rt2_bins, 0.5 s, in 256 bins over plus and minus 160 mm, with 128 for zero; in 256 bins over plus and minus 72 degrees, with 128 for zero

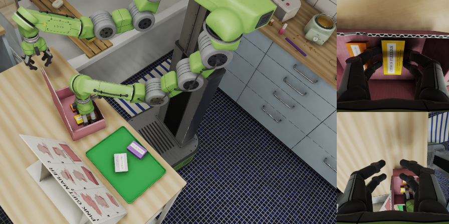R 568 -310 1018, -1 0 -100, -100 8 1, 31, tips 18 -23 146, 18 23 146, -18 24 147, -18 -24 146. L 495 -53 862, 0 0 -100, 8 100 0, 51, tips 18 34 147, 18 -33 147, -18 -34 146, -18 34 146. Base. Camera 778 657 2157, -41 -35 -84, -80 58 15

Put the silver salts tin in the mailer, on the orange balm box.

0 128 128 128 128 128 128 193 128 128 128 128 128 128 128 128 128 128 128 128 128 130 178 128 128 129 94 128 141 128 128 115 128 128 115 128 128 141 128 128 128 128
